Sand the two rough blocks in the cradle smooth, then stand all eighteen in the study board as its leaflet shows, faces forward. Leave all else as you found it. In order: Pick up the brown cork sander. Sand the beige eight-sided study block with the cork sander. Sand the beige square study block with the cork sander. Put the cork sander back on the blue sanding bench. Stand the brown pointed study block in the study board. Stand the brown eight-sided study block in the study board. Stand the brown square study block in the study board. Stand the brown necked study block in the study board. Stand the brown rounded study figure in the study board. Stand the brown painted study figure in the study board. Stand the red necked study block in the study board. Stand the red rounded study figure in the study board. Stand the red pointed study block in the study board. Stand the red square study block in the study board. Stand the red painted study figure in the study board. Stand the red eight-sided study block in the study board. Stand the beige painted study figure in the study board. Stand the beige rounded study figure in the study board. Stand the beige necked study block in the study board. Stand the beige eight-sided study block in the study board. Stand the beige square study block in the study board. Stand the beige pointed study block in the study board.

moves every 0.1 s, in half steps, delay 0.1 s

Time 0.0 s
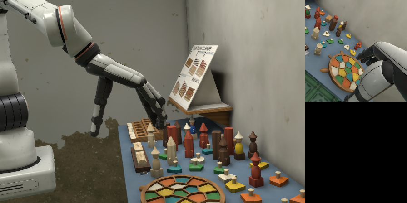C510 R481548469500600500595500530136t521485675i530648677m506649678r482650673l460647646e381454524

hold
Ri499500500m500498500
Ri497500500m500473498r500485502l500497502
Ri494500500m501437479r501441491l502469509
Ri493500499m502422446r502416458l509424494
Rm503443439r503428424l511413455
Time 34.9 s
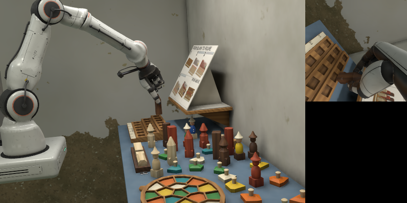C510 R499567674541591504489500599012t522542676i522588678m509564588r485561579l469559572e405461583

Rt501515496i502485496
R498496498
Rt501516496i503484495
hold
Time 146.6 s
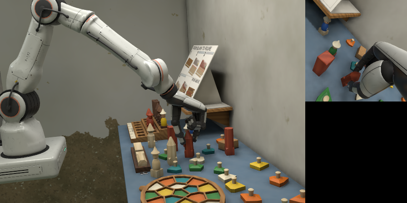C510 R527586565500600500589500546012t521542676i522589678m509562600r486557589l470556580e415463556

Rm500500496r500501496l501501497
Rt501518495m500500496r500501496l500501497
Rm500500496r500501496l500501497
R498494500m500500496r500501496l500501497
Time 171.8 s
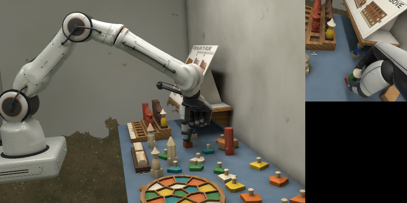C510 R528591595483598508544500590010t522543676i522587678m509562603r486557592l470556583e438479560

Rt501514496i502488496m500500495r500500496l501501496
Rm500500495r500500496l501501496
Rr500500496
Rm500500496r500501496l500501497
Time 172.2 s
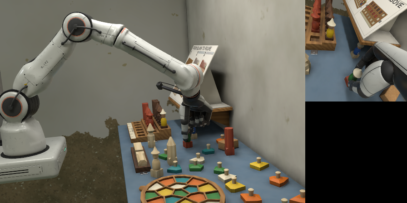C510 R528591595483598508544500590009t522544676i522587678m509561597r486557587l470557578e438479560

R498494500m500500496r499501496l500501497
R498472500500502500500
R496446500500504500500m500500496r499501496l500501497
R490426504500514498500
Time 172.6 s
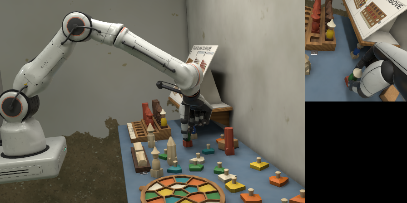C510 R528585595483598509545500589009t522544676i522587678m509562593r486558582l470558574e435477560

R484422506500524500500m500501497r500502498l500501498
R480436510500532500500
R478458510500536500500m500502498r500502499
R474474510500536500500
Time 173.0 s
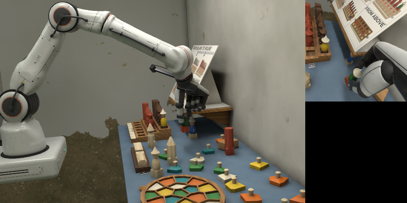C510 R524572598486598512565500576010t522544676i522587678m509563590r486559580l469559573e422467561

R474482508500536500500
R472490508500536500500
R472494510498536500500
R472496510498536500500
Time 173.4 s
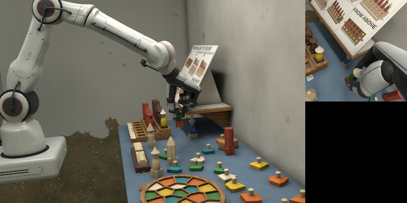C510 R520570600489598516581500558010t522544676i522587678m509564589r486560580l469559573e409460563

R472496508500536500500
R470498508500536498500
R472498510498534498500
R474498510498534500500
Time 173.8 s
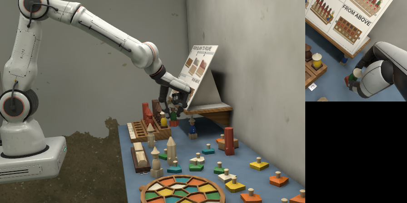C510 R514570602494598519594500533010t522544676i522587678m509564589r486560580l469559573e398456564

R476498508498530500500
R478500508498526500500
R482500506498524500500
R486498506500522500500
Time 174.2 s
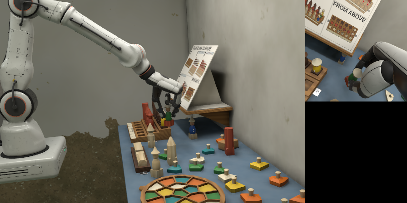C510 R510570604498598519599500511010t522544676i522587678m509564589r486560580l469559573e390455565

R486498506500520502500
R484498506500520502500
R484500506500522500500
R484500508500522500500
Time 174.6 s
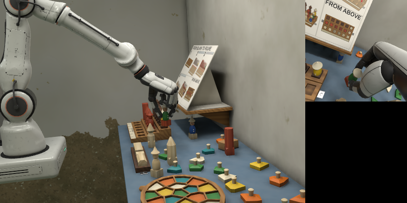C510 R507570606501598519600500495010t522544676i522587678m509564589r486560580l469559573e387454565

R484498508498524502500
R484498508498528502500
R482500510500532500500
R480500512500534500500
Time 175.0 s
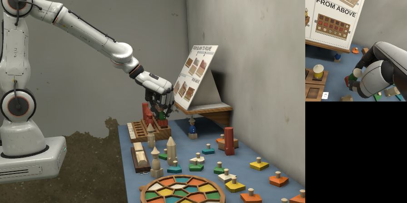C510 R503570608505598519596500471010t522544676i522587678m509564589r486560580l469559573e385454566

R480498514500536500500
R482498514498538502500
R484502514498538502500
R484502514500538502500
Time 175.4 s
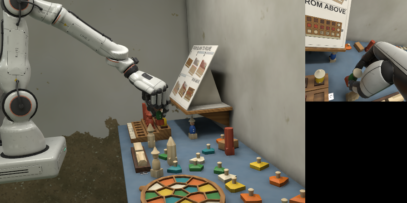C510 R500569611510598516586500449010t522544676i522587678m509564589r486560580l469559573e386454568

R484500516500538502500
R486500516500536502500
R488502516500536502500
R490502516500536502500
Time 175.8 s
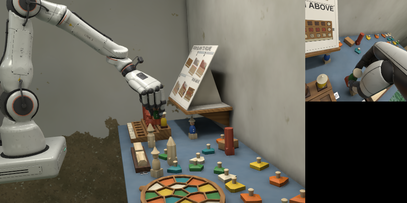C510 R498569614515598513568499427010t522544676i522587678m509564589r486560580l469559573e391456573

R490502518500538504500
R490502518500538504500
R490500518500538502500
R492500520500536502500
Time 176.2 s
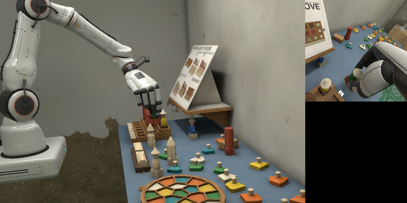C510 R496569618518598509545500411010t522544676i522587678m509564589r486560580l469559573e397458581

R492502520500536504500
R494502518500536504500
R494500518500538502500
R494500518502536502500
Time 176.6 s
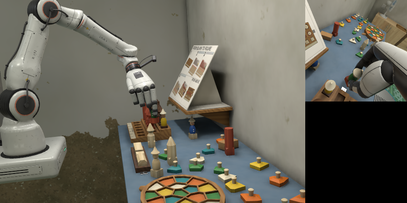C510 R495569623519598502514500401010t522544676i522587678m509564589r486560580l469559573e404463589

R494500520502536502500
R496500518500536502500
R496500518500536500500
R496500518502538500500
